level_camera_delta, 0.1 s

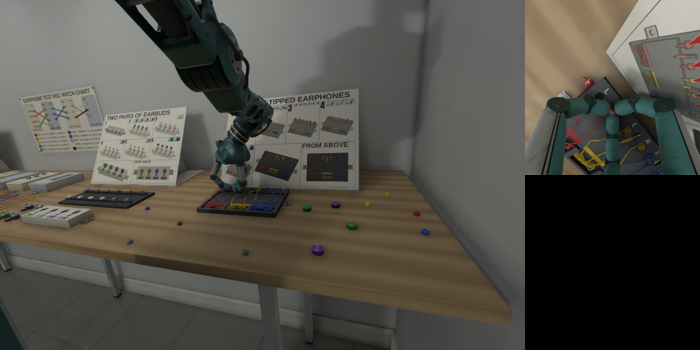R -111 244 662, -12 99 7, 99 12 7, 9, tips 0 -13 136, 11 6 136, -11 6 136. Base. Camera 255, -3 30 95, 100 10 0

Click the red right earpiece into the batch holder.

R500500500500500500491t500501499i497499498m502499499
